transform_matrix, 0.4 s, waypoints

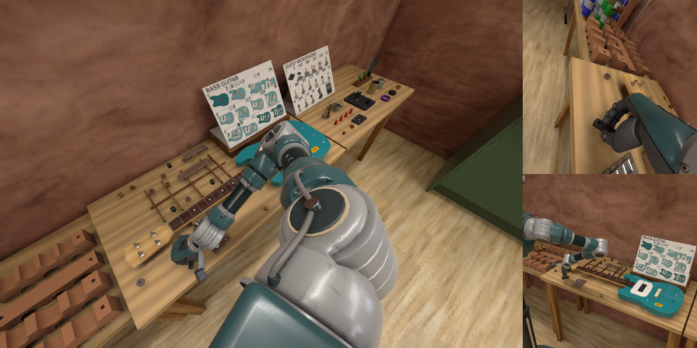R 394 -76 43, -1 0 -100, 79 61 0, 9, tips 16 34 124, 23 58 125, 6 58 125, -10 40 63, -21 39 57. Base. Head -57 53. Camera 93 -67 769, 33 -51 -80, -84 -54 0
matrix: -0.613 0.790 -0.006 0.394 0.790 0.613 0.003 -0.076 0.006 -0.003 -1.000 0.043; gripper: 0.009; thumb: 0.016 0.034 0.124; index: 0.023 0.058 0.125; middle: 0.006 0.058 0.125; ring: -0.010 0.040 0.063; little: -0.021 0.039 0.057
base: 0.000 0.000 0.000
head: -0.999 0.921

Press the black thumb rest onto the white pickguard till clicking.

matrix: -0.440 0.898 -0.005 0.426 0.898 0.440 0.006 -0.109 0.007 -0.002 -1.000 0.125; gripper: 0.000; thumb: 0.017 0.054 0.117; index: 0.022 0.047 0.121; middle: 0.006 0.048 0.121; ring: -0.010 0.040 0.059; little: -0.021 0.039 0.054
head: -0.997 0.920
